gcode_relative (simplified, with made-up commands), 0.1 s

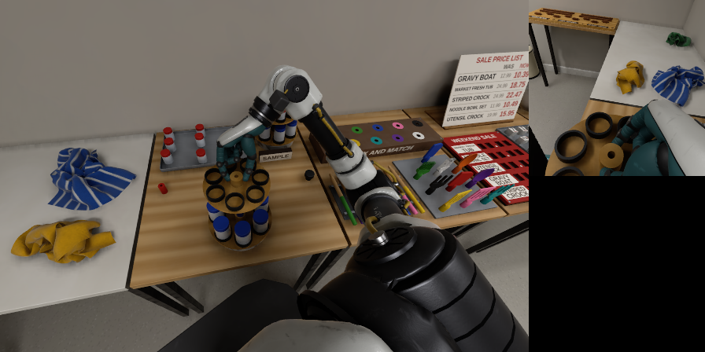R 366 -195 241, -41 28 -87, 57 82 0, 14, tips 15 26 124, 15 65 125, 6 45 63, -10 42 56, -22 42 51. Base. Head -37 48. Camera 82 -51 630, 49 -39 -78, -59 -80 3

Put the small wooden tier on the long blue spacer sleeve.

G91 G1 X-0.1 Y0.2 Z-3.4 A0.0 B0.0 C0.0 S0.0
